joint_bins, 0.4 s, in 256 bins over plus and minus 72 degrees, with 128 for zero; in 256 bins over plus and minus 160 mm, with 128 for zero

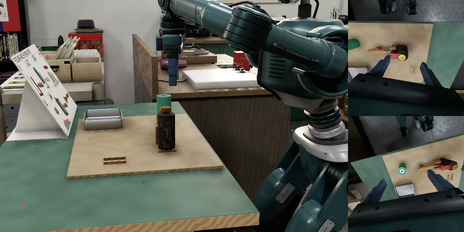R joints 111 41 -72 104 -65 115 -108, 381 -168 291, 0 0 -100, 0 100 0, 110. L joints 109 27 -86 95 -71 101 -122, 434 83 219, -1 0 -100, 21 98 0, 80. Torso joints 355. Base. Camera 606 1238 427, -14 -96 -26, -99 15 -1

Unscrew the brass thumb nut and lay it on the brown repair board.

128 128 128 128 128 128 128 255 119 124 126 123 120 123 105 104 128 128 128 128
